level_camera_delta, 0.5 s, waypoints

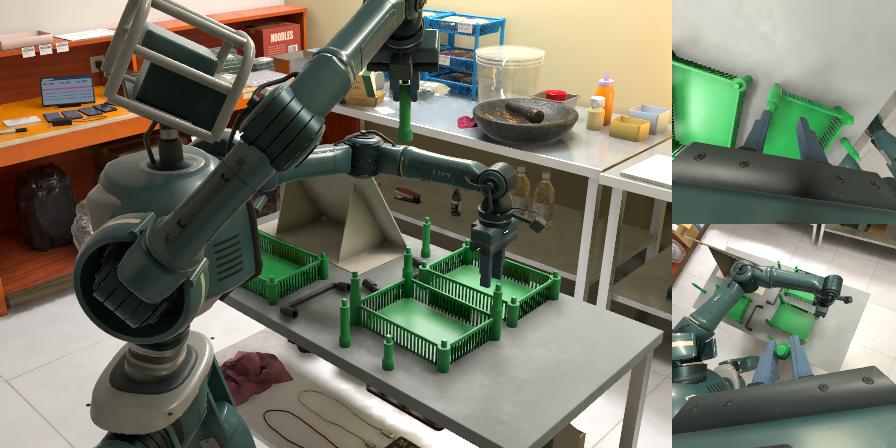R 110 303 1240, 11 82 56, 99 -1 -16, 18. L 307 724 1388, 0 100 -1, -64 0 -77, 37. Base. Camera 1726, -1 40 92, 100 1 0

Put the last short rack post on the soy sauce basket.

R500500500500500500482 L367479441500500500500 B500500500
